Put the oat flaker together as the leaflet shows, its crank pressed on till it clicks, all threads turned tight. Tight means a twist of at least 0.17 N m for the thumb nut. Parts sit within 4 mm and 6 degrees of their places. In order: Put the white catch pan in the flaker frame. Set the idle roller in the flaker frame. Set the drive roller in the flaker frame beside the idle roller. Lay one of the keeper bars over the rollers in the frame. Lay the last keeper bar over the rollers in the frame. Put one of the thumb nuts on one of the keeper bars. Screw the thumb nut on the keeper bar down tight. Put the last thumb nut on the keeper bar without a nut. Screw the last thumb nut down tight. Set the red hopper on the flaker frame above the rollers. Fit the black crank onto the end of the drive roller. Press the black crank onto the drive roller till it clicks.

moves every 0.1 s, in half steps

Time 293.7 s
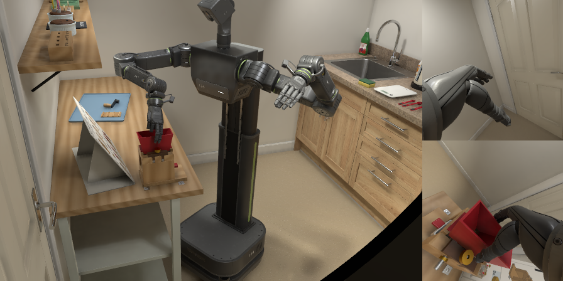C528 R444679596479597493532500405076t513495604i520584605m505583605r492534551l482532547e400631680 L553618538444579473516542589081t513510603i518411604m503410605r489410602l476412586e617645613

Rr500500503
Rr500500503l500500502
hold
hold
R502490503r500499501l500500501
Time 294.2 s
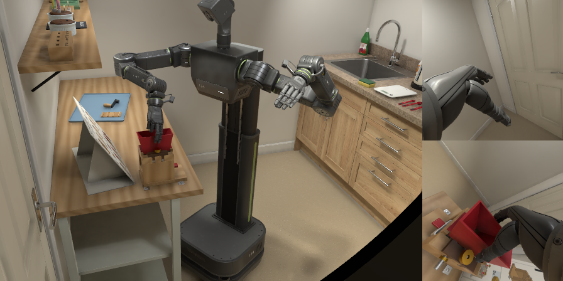C528 R444679596479597493532500405076t512495604i519584605m505584605r492534555l482532549e399631680 L553618538444579473516542589081t513510603i518411604m503410605r489410602l476412586e617645613

R502478503
R505462504r500500501
R505448504t500504500i500498500m500497500
R505434504t500509500i500492500m500492500e500460500
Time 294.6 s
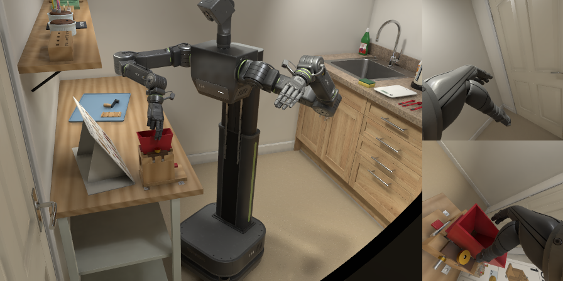C528 R445674596479597493532500405075t513496604i519583606m505583605r492534556l482532550e400629680 L553618538444579473516542589081t513510603i518411604m503410605r489410602l476412586e617645613

R503426505t500513500i500489500m500488500
R503436505t500512500i500489500m500488500
R500450504t500510500i500489500m500489500
R499470503t500505500i500496500m500495500
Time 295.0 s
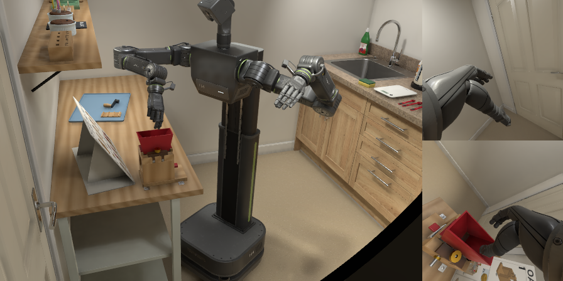C528 R445664596479597493532500405047t513510604i519570606m505569605r492534556l482532550e400623680 L553618538444579473516542589081t513510603i518411604m503410605r489410602l476412586e617645613

Rt500504500i500496500m500496500
Rt500503500
Rt501510499i500495499m500495499r500500498l500501499
Rt500501500i500499500m500498500r499500500l500501500
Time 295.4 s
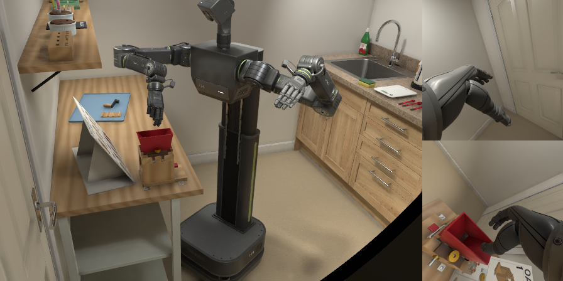C528 R445662596479597493532500405037t513515604i519565605m505565605r492534555l482533550e400622680 L553618538444579473516542589081t513510603i518411604m503410605r489410602l476412586e617645613

Rt500498500m500501500
Rr500500501 B499497498
B496489493
R499498506 B492477485
